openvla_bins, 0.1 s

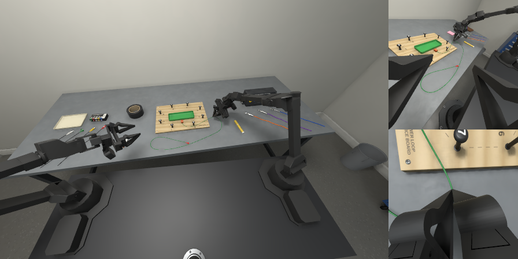R 147 -99 951, -43 51 75, -30 -86 41, 0. L -277 7 608, 76 -25 60, 62 56 -55, 66. Camera 1502, 0 -64 -77

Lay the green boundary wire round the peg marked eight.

128 127 128 128 128 128 0 128 128 128 128 128 128 255
